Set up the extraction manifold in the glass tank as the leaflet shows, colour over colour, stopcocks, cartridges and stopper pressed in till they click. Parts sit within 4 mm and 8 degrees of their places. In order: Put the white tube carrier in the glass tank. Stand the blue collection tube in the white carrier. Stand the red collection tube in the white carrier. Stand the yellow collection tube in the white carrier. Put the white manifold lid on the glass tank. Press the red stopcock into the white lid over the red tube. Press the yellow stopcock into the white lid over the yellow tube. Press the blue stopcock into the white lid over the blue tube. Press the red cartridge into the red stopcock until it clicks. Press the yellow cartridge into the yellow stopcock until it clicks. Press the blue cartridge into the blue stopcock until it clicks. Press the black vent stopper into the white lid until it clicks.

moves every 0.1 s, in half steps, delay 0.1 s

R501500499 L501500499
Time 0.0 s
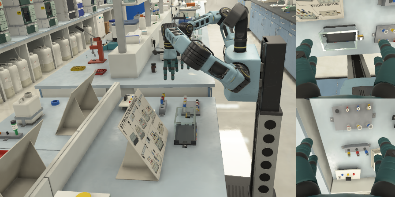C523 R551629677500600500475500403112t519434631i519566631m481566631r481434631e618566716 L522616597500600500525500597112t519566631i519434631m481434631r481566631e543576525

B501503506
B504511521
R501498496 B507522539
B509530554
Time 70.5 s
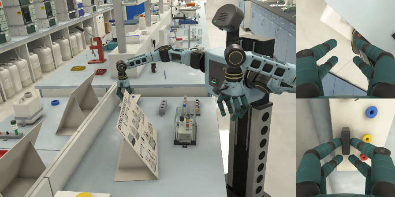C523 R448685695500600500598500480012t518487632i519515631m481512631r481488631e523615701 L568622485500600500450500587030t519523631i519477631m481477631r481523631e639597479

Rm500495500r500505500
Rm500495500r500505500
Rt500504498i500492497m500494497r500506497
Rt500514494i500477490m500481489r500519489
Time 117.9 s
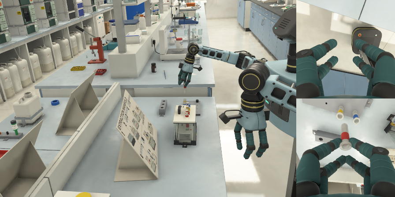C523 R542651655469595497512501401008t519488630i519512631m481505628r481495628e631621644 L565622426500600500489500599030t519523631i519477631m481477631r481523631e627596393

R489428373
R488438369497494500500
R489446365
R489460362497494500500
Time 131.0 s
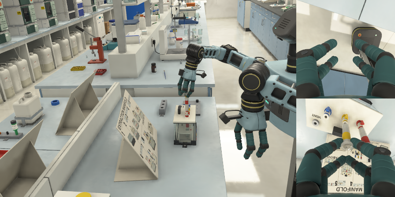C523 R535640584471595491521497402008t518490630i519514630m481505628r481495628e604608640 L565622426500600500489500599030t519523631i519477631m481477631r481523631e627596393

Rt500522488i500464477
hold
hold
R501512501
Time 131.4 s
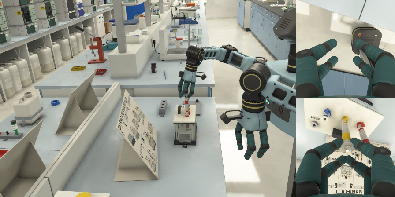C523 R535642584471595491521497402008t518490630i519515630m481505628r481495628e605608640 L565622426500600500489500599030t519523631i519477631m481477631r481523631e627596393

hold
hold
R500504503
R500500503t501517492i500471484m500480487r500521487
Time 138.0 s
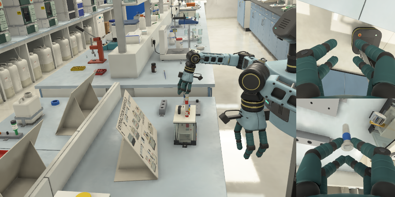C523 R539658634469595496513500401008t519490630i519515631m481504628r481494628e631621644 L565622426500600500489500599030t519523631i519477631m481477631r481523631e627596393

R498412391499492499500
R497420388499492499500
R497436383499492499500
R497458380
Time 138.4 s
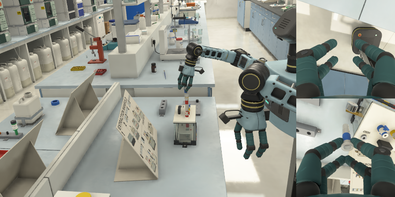C523 R538644616469595495517500401008t519490630i519515631m481504628r481494628e623616644 L565622426500600500489500599030t519523631i519477631m481477631r481523631e627596393

R499478390499494499500
R499490414
R501496442499496501500
hold
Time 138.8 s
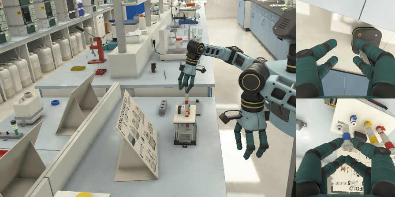C523 R538638598470595495519500402008t519490630i519515631m481504628r481494628e613611643 L565622426500600500489500599030t519523631i519477631m481477631r481523631e627596393

R502500489
hold
Ri500463476
hold
R503500500499500499500
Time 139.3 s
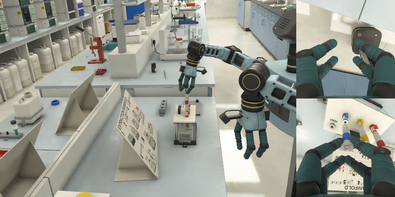C523 R537638595469595494521500402008t519490630i519515631m481504628r481494628e611611643 L565622426500600500489500599030t519523631i519477631m481477631r481523631e627596393

R502504504494500498500
R500508506493500496500
R500516506493500496500
R502520504
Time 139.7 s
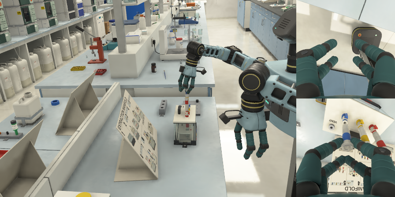C523 R537639595471595491521497402008t519490630i519515631m481504628r481494628e612611643 L565622426500600500489500599030t519523631i519477631m481477631r481523631e627596393

R503524503
R503526500
R503524500
hold
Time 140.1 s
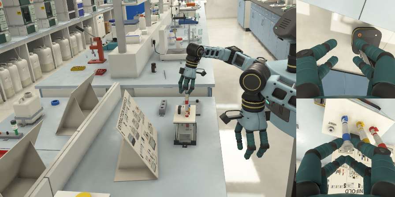C523 R538642595472595490521496402008t519490630i519515631m481504628r481494628e613612643 L565622426500600500489500599030t519523631i519477631m481477631r481523631e627596393

hold
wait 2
R499504501
R499500501t500516492i500471484m500479487r500521487
R499498501t500506498i500489496m500493496r500507496
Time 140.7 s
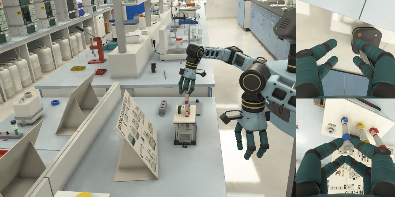C523 R538643595472595490521496402008t519490630i519515631m481504628r481494628e613612643 L565622426500600500489500599030t519523631i519477631m481477631r481523631e627596393

Rt500499500i500501500m500501500r500499500
Rt500497500i500503500m500503500r500497500
Rt500495500i500505500m500505500r500495500
Rt500490500i500509500m500512501r500490501
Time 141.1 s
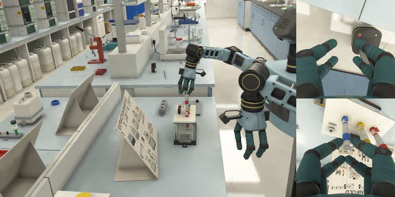C523 R537642595472595490521495402013t519488630i519517631m481506629r481492628e613612643 L565622426500600500489500599030t519523631i519477631m481477631r481523631e627596393

Rt500491501i500507500m500513502r500489502
Ri500502500m500511502r500491502
Rr500494502
Ri500498500m500504501
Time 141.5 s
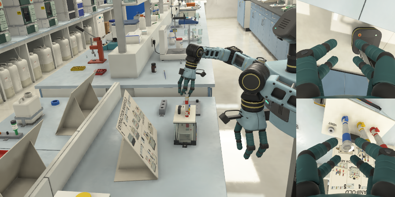C523 R537643595472595490521496402029t519479631i519524631m481518630r481482630e613612643 L565622426500600500489500599030t519523631i519477631m481477631r481523631e627596393

R503496500
R503478500
R503456500
R503426503
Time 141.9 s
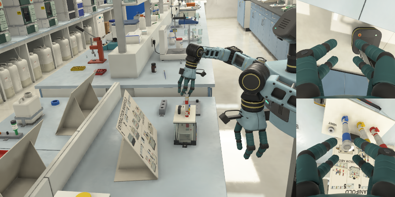C523 R537642595472595490521496402028t519478631i519522631m481521631r481479631e613612643 L565622426500600500489500599030t519523631i519477631m481477631r481523631e627596393

R505410510t500501500i500499500m500499500r500501500
R512428538500500497500t500504498i500494498m500494498r500507498
R523462568502500494500t500501500i500499500m500499500r500501500
R531510594504500490500
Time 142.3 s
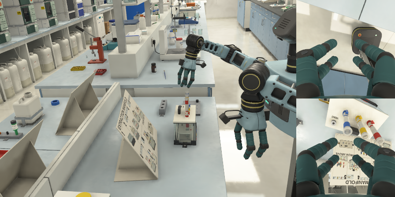C523 R538629597472595490521496402026t519479631i519521631m481520631r481480631e610609642 L565622426500600500489500599030t519523631i519477631m481477631r481523631e627596393

R535542608504500490500t500499501i500501501
R537564613505502488500e561542509 Le497500500
R537570613505502488500
R537572613505502488500
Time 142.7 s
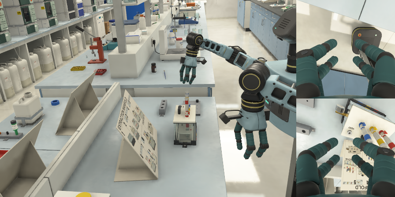C523 R543633614477597491520496402025t519479631i519520631m481520631r481480631e619614644 L565622426500600500489500599030t519523631i519477631m481477631r481523631e627596393

R537574613505502488500
R538574614505502488500
R538574614506502490500
R538574614506500490500e532518497
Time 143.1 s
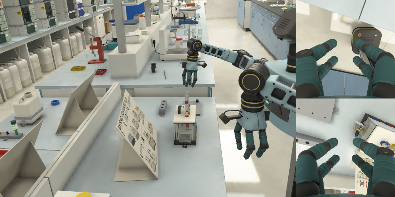C523 R549645633483598493519496402025t519479631i519520631m481520631r481480631e628620644 L565622426500600500489500599030t519523631i519477631m481477631r481523631e627596393

R538574611506500490500e527514497
R538574611506500487500e518510497
R537572613508502488500e513506498
R537572613506502490500e503500500
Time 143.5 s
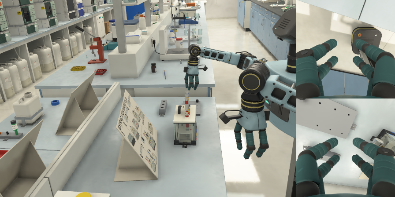C523 R555658651490599495519497402025t519479631i519520631m481520631r481480631e634622644 L565622426500600500489500599030t519523631i519477631m481477631r481523631e627597393

R537572613506502490500e497498500
R537574613506502490500e487494502
R536576607506502490500e479496503
R529584585507500493500
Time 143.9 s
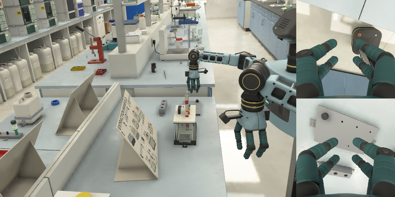C523 R560670670496600497518498402025t519479631i519520631m481520631r481480631e633622644 L565622426500600500489500599030t519523631i519477631m481477631r481523631e627597393

R521590558507500495500
R513586530
R507572514
R503556503
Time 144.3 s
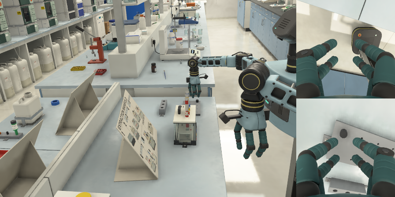C523 R564685682500600499518499402025t519479631i519520631m481520631r481480631e630621644 L565622426500600500489500599030t519523631i519477631m481477631r481523631e627597393

R503542500
R501526499
hold
R501502499500500500500
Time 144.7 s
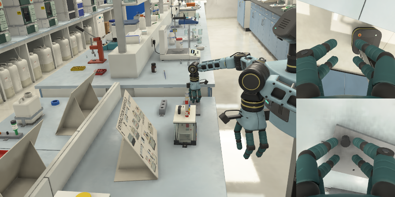C523 R565693683500600500518500402025t519479631i519520631m481520631r481480631e628621644 L565622426500600500489500599030t519523631i519477631m481477631r481523631e627597393

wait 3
R501498499
R500498497t500505500i500495500m500496500r500505500
hold
Rt500505500i500495500m500496500r500505500
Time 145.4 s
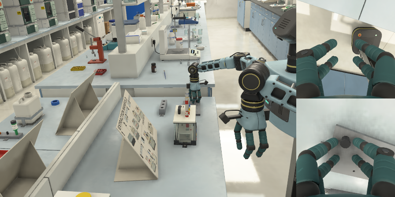C523 R564693683500600500518500402023t519480631i519520631m481520631r481481631e628621644 L565622426500600500489500599030t519523631i519477631m481477631r481523631e627597393

Rt500505500i500495500m500496500r500505500
Rt500501500i500499500m500496500r500504500
Rm500496500
Rt500507497i500490496m500492497r500508497
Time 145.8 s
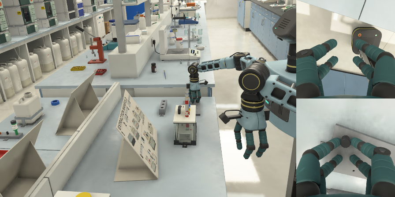C523 R564693682500600500518500402015t519485632i519516632m481515631r481487631e628621644 L565622426500600500489500599030t519523631i519477631m481477631r481523631e627597393

Rt500514494i500480491m500484492r500517492
Rt500518491i500473486m500479488r500522487
Rt500517493i500474487m500484491r500517490
R501494499i500474487m500485492
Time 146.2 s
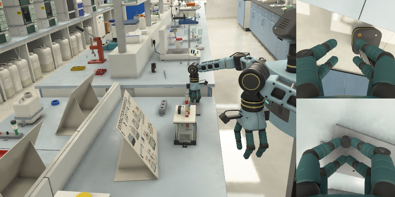C523 R564693682500600500518500402012t519486630i519515631m481506628r481495628e628621644 L565622426500600500489500599030t519523631i519477631m481477631r481523631e627597393

R501476499
R498456496
R483434483
R465424464
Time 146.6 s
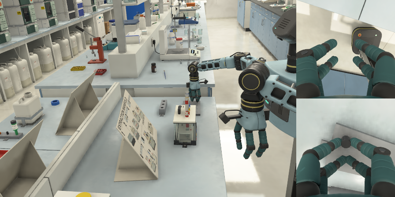C523 R564691682500600500518500402012t519487630i519515631m481506627r481495628e629621644 L565622426500600500489500599030t519523631i519477631m481477631r481523631e627597393

R438426440
R420434424
R410442415
R408446411
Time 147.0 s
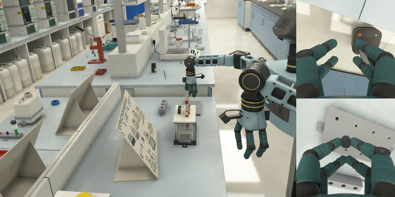C523 R556679674500600500518500402012t519487630i519515631m481506627r481495628e626619644 L565622426500600500489500599030t519523631i519477631m481477631r481523631e627597393

R407446409
R407446409
R408446411
R409446409e418466475
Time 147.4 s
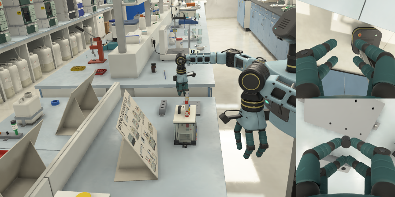C523 R540670660501600500517500402012t519487630i519515631m481506627r481495628e614615643 L565622426500600500489500599030t519523631i519477631m481477631r481523631e627597393

R415448403e423464472
R423450397e430464470
R445458384e447472475
R467466375e462476480
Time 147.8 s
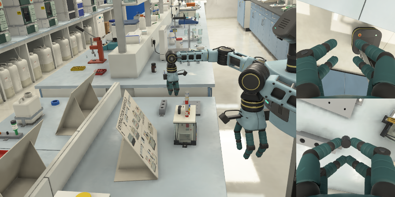C523 R525661644501600500517500402012t519487630i519515631m481506627r481495628e601609639 L565622426500600500489500599030t519523631i519477631m481477631r481523631e627597393

R496476368
R519486367
R535492370
R539498380
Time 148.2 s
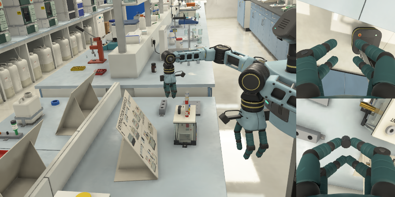C523 R521657623500600501517501402012t519487630i519515631m481506627r481495628e597606637 L565622426500600500489500599030t519523631i519477631m481477631r481523631e627597393

R537500404
R528500432
R518500462
R510500482
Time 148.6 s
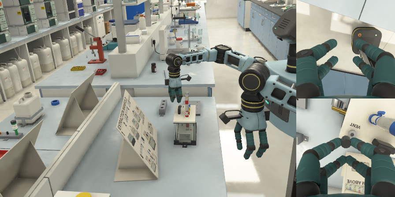C523 R527657605500600501517501402012t519487630i519515631m481506627r481495628e597606637 L565622426500600500489500599030t519523631i519477631m481477631r481523631e627597393

hold
hold
hold
R501504501497500500500
R500508503496500502500
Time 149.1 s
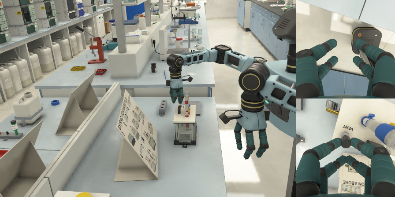C523 R528657603500600500518500402012t519487630i519515631m481506627r481495628e597606637 L565622426500600500489500599030t519523631i519477631m481477631r481523631e627597393

R502516504496500502500
R503520503
R504522501
R503524500
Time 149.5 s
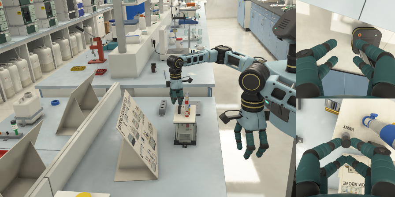C523 R528659603500600498518498402012t519487630i519515631m481506627r481495628e597607637 L565622426500600500489500599030t519523631i519477631m481477631r481523631e627597393

R501524499
R501524499
R500526500
hold
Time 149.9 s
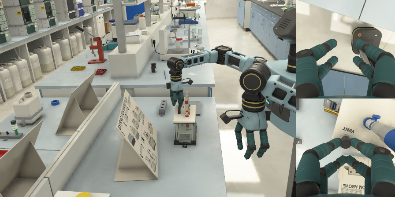C523 R528661603500600498518498402011t519486630i519514630m481506627r481495628e597607637 L565622426500600500489500599030t519523631i519477631m481477631r481523631e627597393

R501522501
hold
hold
R500508503
R501498501t500513495i500481492m500488494r500512494
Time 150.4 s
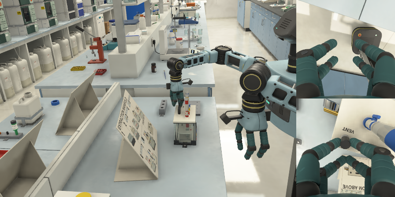C523 R528661603500600498518498402011t519486630i519513630m481506627r481495628e597607637 L565622426500600500489500599030t519523631i519477631m481477631r481523631e627597393

R501498501t500504499i500493498m500496498r500504498
R501498501t500499500i500501500m500501500r500499500
Rt500497500i500503500m500503500r500497500
Rt500495500i500504499m500504500r500496500
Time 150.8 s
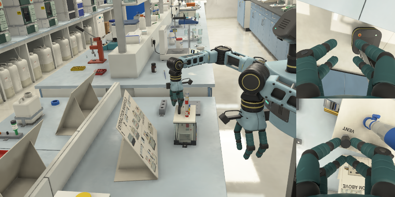C523 R528661603500600498518498402015t519485631i519516631m481508628r481494628e597608637 L565622426500600500489500599030t519523631i519477631m481477631r481523631e627597393

hold
Rt500499500
Rt500499500i500501501m500506502r500492502
R503496500i500501501m500508502r500491502
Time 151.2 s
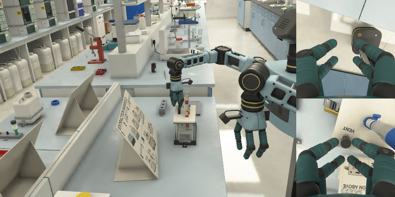C523 R528661603500600498518498402022t519481631i519519630m481511628r481490628e597608637 L565622426500600500489500599030t519523631i519477631m481477631r481523631e627597393

R503480500i500501501m500508502r500491502
R503460500m500505502
R500434500i500501500m500503501r500496501
R503414500m500502501
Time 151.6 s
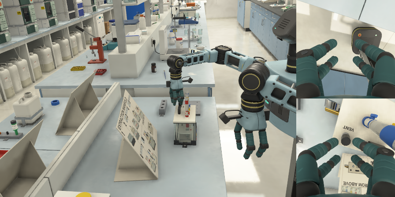C523 R528657603500600498518498402024t519480631i519520631m481519630r481481630e597607637 L565622426500600500489500599030t519523631i519477631m481477631r481523631e627597393

R503400500
R503396500e491464489
R503394500e488462487
R504394498t500493500i500507500m500507500r500493500
